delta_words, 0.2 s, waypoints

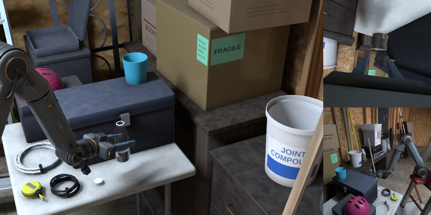R -146 946 1329, 62 33 71, -75 -1 66, 58. Camera 1854, 0 51 86, 100 1 0

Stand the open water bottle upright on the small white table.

R left 1 down 42 ccw 1 close 6
